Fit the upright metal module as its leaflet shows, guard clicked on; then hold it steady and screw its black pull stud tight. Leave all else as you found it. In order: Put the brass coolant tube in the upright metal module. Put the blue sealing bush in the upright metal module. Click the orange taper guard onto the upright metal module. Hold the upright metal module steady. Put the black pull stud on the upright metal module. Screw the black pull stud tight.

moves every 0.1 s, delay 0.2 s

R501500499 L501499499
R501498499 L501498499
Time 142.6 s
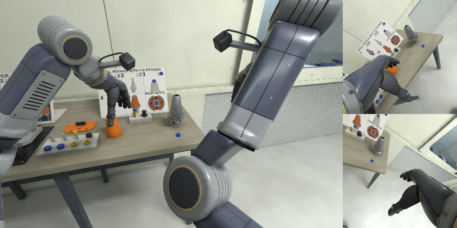C528 R547544342500600500516500599096t515488623i521606624m504606625r487607622l472604602e511555291 L460553354500600500484500401096t515512623i521394624m504394625r488393622l472396602e403555304 E509528

R501495499e500496500 L501495499e500496500
R501490498e500491500 L501490498e500491500
R501486498e500487500 L501485498e500487500
R501482498e501483501 L501481498e501484501
R501478499e501479501 L501478499e501480501
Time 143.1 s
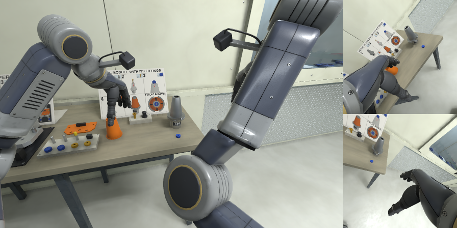C528 R547544342500600500516500599096t515488623i521606624m504606625r487607622l472604602e511555291 L460553354500600500484500401096t515512623i521394624m504394625r488393622l472396602e403555304 E509528

R501475499e501476501 L501475499e501477501
R501473499e502475500 L500473499e501475501
R501476498e501477500 L501475499e501477500
R501481498e500482500 L501480498e500481500
R500481499e500482501 L501481498e500482501
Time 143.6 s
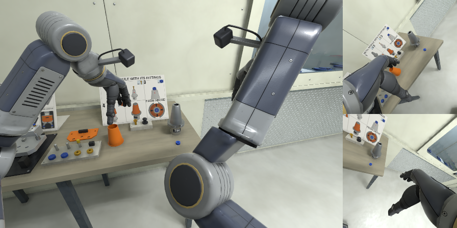C528 R547542342500600500516500599096t515488623i521606624m504606625r487607622l472604602e511553291 L460552354500600500484500401096t515512623i521394624m504394625r488393622l472396602e403553304 E509528

R501479499e501480501 L501479499e500481501
R501478499e500479500 L501478499e500479501
R501478498e500479500 L501478498e500479500
R501478498e501479500 L501478498e501479500
R501481498e501482501 L501480499e501482501
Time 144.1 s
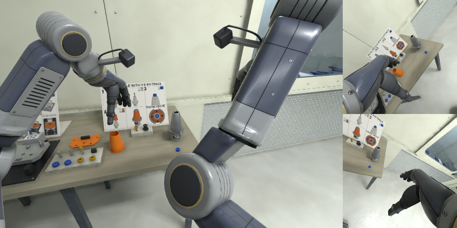C528 R547543342500600500516500599096t515488623i521606624m504606625r487607622l472604602e511555291 L460552354500600500484500401096t515512623i521394624m504394625r488393622l472396602e403555304 E509528

R501480499e501481501 L501480499e501481501
R501480499e500480500 L501480499e500481500
R501482498e500482500 L501482498e500483500
R501483498e500483501 L501482498e500483500
R501480499e500481501 L501480499e500481501
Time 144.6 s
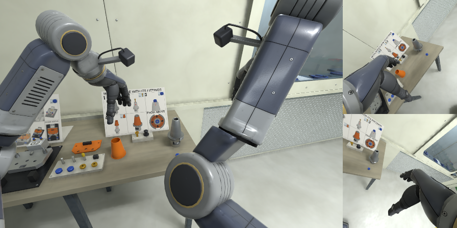C528 R547542342500600500516500599096t515488623i521606624m504606625r487607622l472604602e511554291 L460551354500600500484500401096t515512623i521394624m504394625r488393622l472396602e403554304 E509528

R501477499e501478501 L501477499e501478501
R501476498e501477500 L501476498e501477501
R501478498e501479500 L501477498e501478501
R501481498e500481500 L501480498e500481500
R501482499e500482500 L501481499e500482500
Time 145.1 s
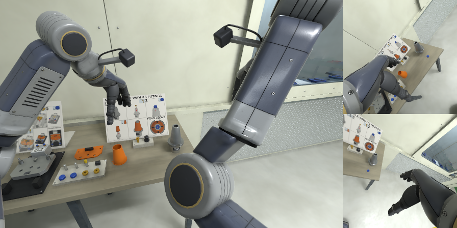C528 R547542342500600500516500599096t515488623i521606624m504606625r487607622l472604602e511553291 L460552354500600500484500401096t515512623i521394624m504394625r488393622l472396602e404553304 E509528

R501481499e501482501 L501481499e501482501
R501479498e501480501 L501479499e501481501
R502479498e501480501 L501479498e500480501
R501481498e500481500 L501481498e499481500
R501485498e499484500 L501484498e499484500
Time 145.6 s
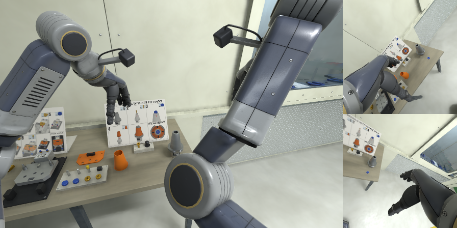C528 R547542342500600500516500599096t515488623i521606624m504606625r487607622l472604602e511555291 L460552354500600500484500401096t515512623i521394624m504394625r488393622l472396602e404555304 E509528

R501490499e499489500 L501489498e499488500
R501494499 L501493499
L501497499
hold
hold
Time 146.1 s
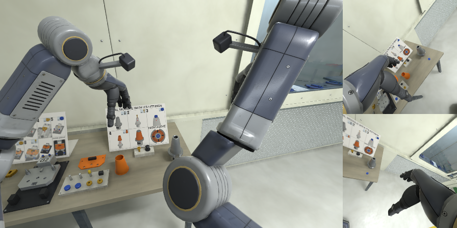C528 R547544342500600500516500599096t515488623i521606624m504606625r487607622l472604602e511555291 L460554354500600500485500401096t515512623i521394624m504394625r488393622l472396602e403554304 E509528

hold
Li499500500m500505500r500501500
Li497500500m500529496r500518501l500505503
Li496500500m501554477r501548490l503533506
Li495500500m502554460r502563461l507560489
Lm502533455r502546449l507559461
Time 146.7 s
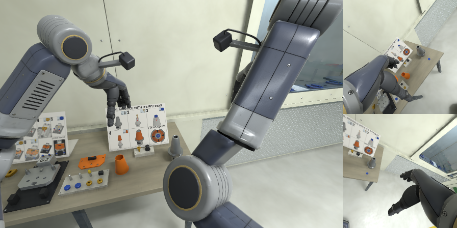C528 R547544342500600500516500599096t515488623i521606624m504606625r487607622l472604602e511555291 L460553354500600500484500401094t515512623i519394624m504411624r488403623l472398604e403554304 E509528

Lm501511470r502519456l502532454
Lr501503479l501507468
Lm500501496l501499491
Lr500500497l501499496
Rt500499500i500502500 Ll501500498
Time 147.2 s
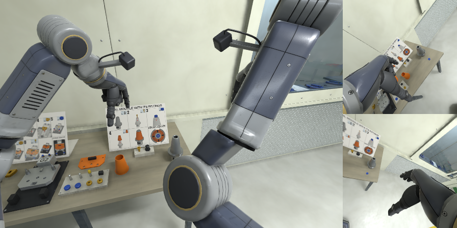C528 R547544342500600500516500599096t515488623i521606624m504606625r487607622l472604602e511555291 L460553354500600500484500401072t515512623i515395624m506456576r490460569l478462564e403554304 E509528

Rt500493497i500508496m500504498r500502499 Ll500499497
Rt500485492i500515492m500513493r500509495l500505497 Ll500500499
Rt501480487i500520487m500516489r500517489l499509494
Rt499483487i500519485m500516488r500518487l498516486
Rt499489490i500512489m500511491l498516484
Rt500494494i500506493m500509493r500508493
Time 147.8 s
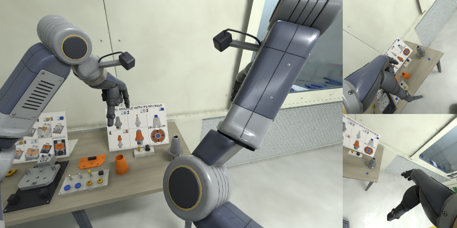C528 R547544342500600500516500599096t515475617i521617619m504617619r487615617l472608600e511555291 L460553354500600500484500401071t515512623i515395624m506457574r490460566l479461560e403554304 E509528

Rr500505496
Rr500504497
Rl499503496
Rl499503496 Le509511509
Le516518515
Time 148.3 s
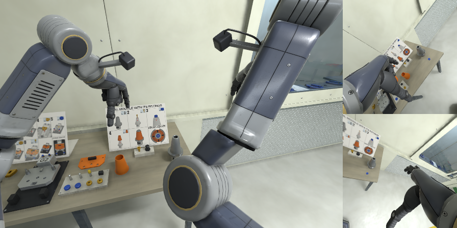C528 R547544342500600500516500599096t515464607i521629607m504630609r487630605l470622587e511555291 L460553354500600500484500401071t515512623i515395624m506457574r490460566l479461560e403554304 E509528

Rl499503496 Le518518515
hold
hold
hold
hold
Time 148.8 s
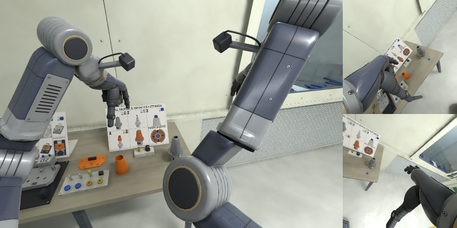C528 R547544342500600500516500599096t515464606i521630607m504631608r487631605l470623586e511555291 L460554354500600500484500401071t515512623i515395624m506457574r490460566l479461560e409561309 E509528

B502498501
B507493504
B512488508
B518482511
B523477514
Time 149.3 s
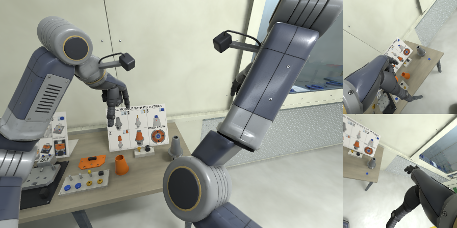C528 R547544342500600500516500599096t515464606i521630607m504631608r487631605l470623586e512555292 L460554354500600500484500401071t515512623i515395624m506457574r490460566l479461560e410561310 E509528

B529472517
B533468520
B537464522
B541460525
B544457527
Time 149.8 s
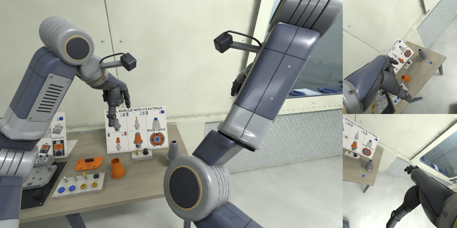C528 R547544342500600500516500599096t515464606i521630607m504631608r487631605l470623586e511555291 L460554354500600500484500401071t515512623i515395624m506457574r490460566l479461560e409561310 E509528

B546455528
B549453529
B551452530
B551451531
B550451531
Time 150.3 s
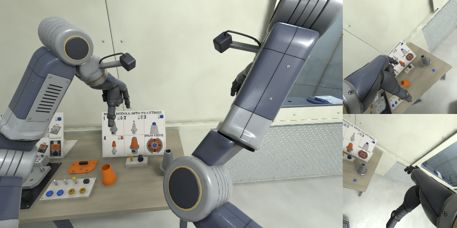C528 R547544342500600500516500599096t515464606i521630607m504631608r487631605l470623586e511555291 L460554354500600500484500401071t515512623i515395624m506457574r490460566l479461560e409561310 E509528

B550452530
B549453529
B547454528
B545457527
B542460525
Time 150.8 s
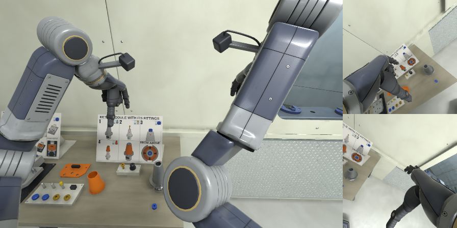C528 R547544342500600500516500599096t515464606i521630607m504631608r487631605l470623586e510555291 L459554354500600500484500401071t515512623i515395624m506457574r490460566l479461560e408561309 E509528

B538463523
B533467521
B529472518
B524477515
B519481511
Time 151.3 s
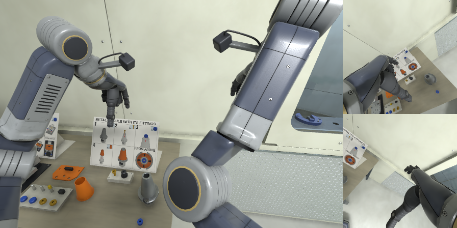C528 R547544341500600500516500599096t515464606i521630607m504631608r487631605l470623586e511555291 L459554353500600500484500401071t515512623i515395624m506457574r490460566l479461560e409561309 E509528

B513486508
B508492505
hold
hold
hold
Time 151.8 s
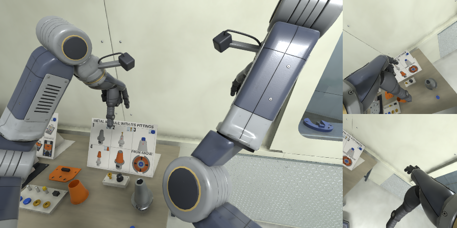C528 R546544341500600500516500599096t515464606i521630607m504631608r487631605l470623586e510555290 L459554353500600500484500401071t515512623i515395624m506457574r490460566l479461560e408561308 E509528

hold
E505507
E520528
E539555
E551573
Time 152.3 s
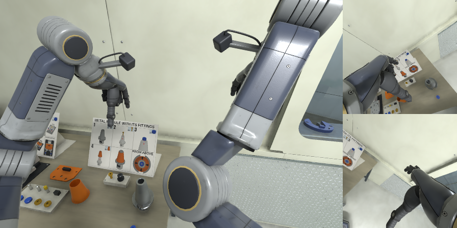C528 R547544342500600500516500599096t515464606i521630607m504631608r487631605l470623586e511555291 L460554354500600500484500401071t515512623i515395624m506457574r490460566l479461560e409561309 E509528

E549570
E533547
hold
hold
hold
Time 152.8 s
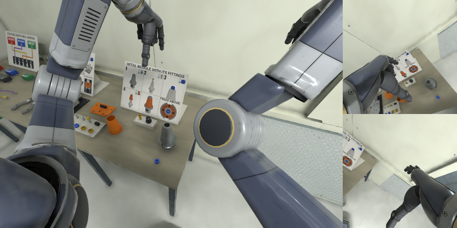C546 R571537331500600500537500593096t515464606i521630607m504631608r487631605l470623586e525548290 L489547362500600500463500407071t515512623i515395624m506457574r490460566l479461560e429554330 E521546

hold
hold
hold
hold
hold
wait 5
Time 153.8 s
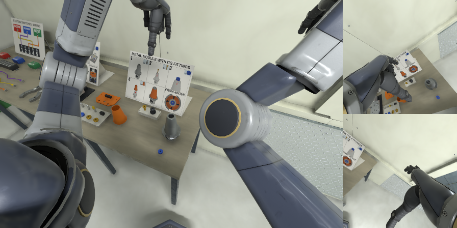C548 R573537330500600500539500592096t515464606i521630607m504631608r487631605l470623586e526547290 L492546363500600500461500408071t515512623i515395624m506457574r490460566l479461560e431553332 E523548

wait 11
R494506504501499503500t500505505i500494505m500494505r500494505l502494507e492499497 L495506505t500495502i500511502e491502496
R486514510501497506500t500512510i500488510m500487510r500487510l502490510e484500493 L490515514t500488501i500517498e479504493
R479525514501495509500r500487510l501494506e479503491 L484525521500499500500t500489501i500516497e471505488
R475533518501495511500t500510507i500490508r500493506l500496504e478506490 L481533525t500489499i500512489e468507485
R475538519502494513500t500506503m500495503r500495503e477505488 L480538525500498500500t500491495i501512485e474516486
R476540519502494513500t500504502i500496501m500498500e480504489 L481540525t500488488i501511487e482525490
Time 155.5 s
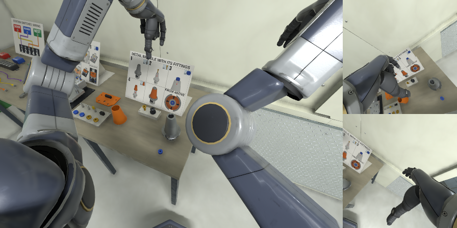C548 R566545336489599501534503594096t515474615i521619616m504619618r487619614l472613596e520548287 L486554371500600500462499408051t515501624i515412622m506457574r490460566l479461560e423555329 E523548

R477541518502494513500t500494496i500499501m500498502r500498501e487508493 L483541524t500488484i501510493
R478542518502494513500t500498499e491515496 L483542524501499500500t500489487i500502498
R478543517502494513500t500503501i500501500m500501500e494518498 L483543523501498500500t501489492i501505499e496534492
R478543516502494513500t500517507i500491503m500496501e497518499 L483543522t500495499i501506498m500500499r500500499l500500499
R479544516503494513500t499500500i500500499m500499500e498517500 L484544521500499500500t500500499i500503500m500499500r500500501
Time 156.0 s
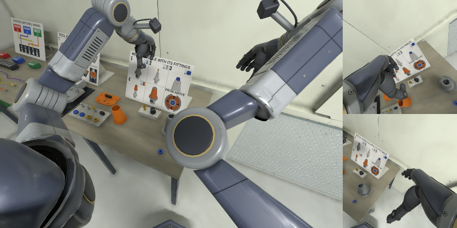C548 R552568347465594501521507597096t515475616i521615619m504616620r487616616l472613596e511552282 L476577385500600499464499407027t516484608i516426608m506457574r490460566l479461560e414567323 E523548

R480545515503494513500t500499500i500500499m501500500e501517501 L485544520501498500500t501498500e499514495
R482546514502495513500t500493497i500505498m500502500e504520502 L486545519t501497499r500500501e501524491
R483547513502495513500t500498499m500501500e508525504 L486546517501499500500t501497499i500501500e505529492
R484548513502494513500e511524505 L488547516500499500500t500493497i501509497m500501498r500500498l501500499e505524493
R486549513502494513500e514522506 L488547516501498500500t500499500i500499500m500501500r500500499l501500500e504520493
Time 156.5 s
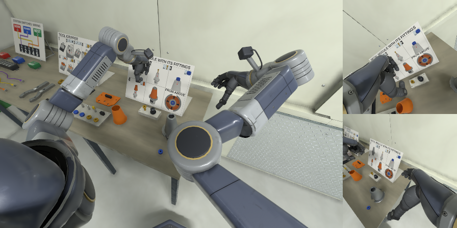C548 R539592356443582499508507599096t515480618i521614619m504616620r487616616l472613596e511562282 L468603397500600499466499406020t517478607i517430608m506456574r490460566l478461559e413582318 E523548

R487549512502494513500e517522506 L489548514i500498501e506520493
R488550510502494512500e521522506 L490549512501499500500m500500501r500500501l500500501e508519495
R490551508503495512500e525524507 L492549510500499500500e509517495
R492552507503495513500e531525507 L493549509501498500500t500501500e510516496
R494550505502495512500 L495547506
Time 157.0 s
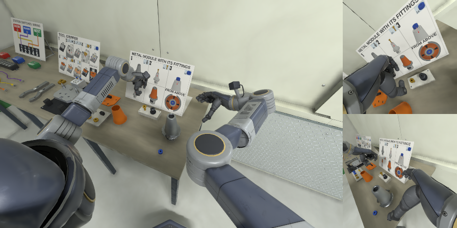C548 R531619363425566493495504600096t515479618i521615619m504616620r487616616l472613596e519574285 L461629406500600499468499405017t517476606i517430608m506457574r490460566l479461559e416593314 E523548

R496545502501496509500 L497543503
R498535500501498505500 L499534501
R500525499 L500524500
R500512499501500500500 L499513499
R500503498 L500505498
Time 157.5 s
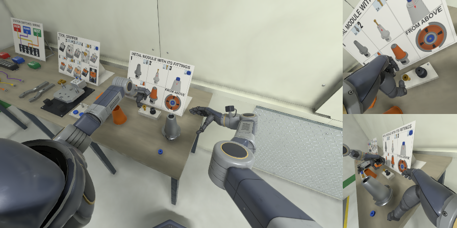C548 R527642366416553489488500599096t515479618i521615619m504616620r487616616l472613596e535587287 L459653409500600500469500405018t517477606i517430608m506457574r490460566l479461560e420601311 E523548

hold
hold
L501499499
hold
hold
hold
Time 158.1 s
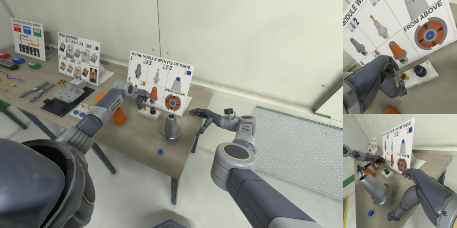C548 R527645366416553489488500599096t515479618i521615619m504616620r487616616l472613596e537589287 L459656409500600500470500405018t517477606i517430608m506457574r490460566l479461560e422603311 E523548

R501499498 L500498497
R502498498 L501497497
hold
hold
R500499498
hold
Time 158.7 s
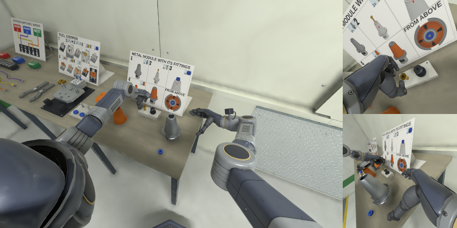C548 R528644366416553489488500599096t515479618i521615619m504616620r487616616l472613596e537589287 L459655408500600500470500405018t517477606i517430608m506457574r490460566l479461560e421603311 E523548

L500502499
L500510501
L500515502500499500500t500495500i500505500
L500514501
L500510499i500505500
Li501505500
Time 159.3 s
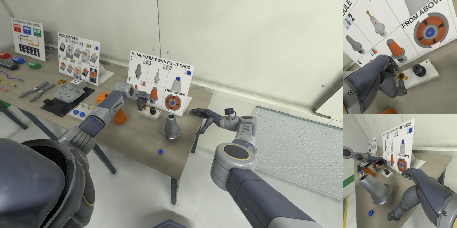C548 R528644365416553489488500599096t515479618i521615619m504616620r487616616l472613596e536589287 L459660410500600500470500404015t517475606i517432608m506457574r490460566l479461560e423604311 E523548

Lt501499500i501505500
L501499498500500501500t501498500i501506500
L501499498t500500499i500501499
Lt500498498i500503497m500500498r500500498l500500498
Lt500495497i501505496m500500497r500500497
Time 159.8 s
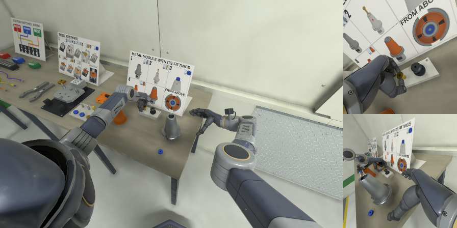C548 R528644365416553489488500599096t515479618i521615619m504616620r487616616l472613596e536589287 L459662410500600500471500404010t518472607i518438609m506457574r490460566l479461560e424604311 E523548

Li501505497m500500497l501500497
Lt500494498i501506498m500500497r500500497l501499497
Lm500500497r500500497
Li501507498m500500497r500500497l501500498
Lt500496498m500500497r500500497l500500498
